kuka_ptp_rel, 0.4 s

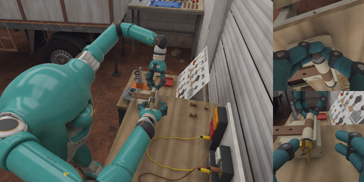R joints 104 38 -83 105 137 -10 37, 389 218 88, -13 95 -29, 99 14 1, 55, tips 0 -37 145, 12 34 146, -12 34 147. L joints -36 99 61 116 -60 80 12, 346 377 64, 5 -34 -94, 97 -19 12, 4, tips 0 13 145, 12 -1 142, -12 -16 147. Torso joints 430. Base. Camera 563 -453 692, -29 74 -61, 93 37 0

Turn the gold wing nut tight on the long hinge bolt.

R: PTP_REL {A1 -6.45, A2 -3.50, A3 4.58, A4 -7.97, A5 -1.34, A6 -6.52, A7 -4.89}
R: GRIP(52.9)
R: SET_thumb({thumb_x 0.0, thumb_y 1.1, thumb_z 0.2})
L: GRIP(0.0)
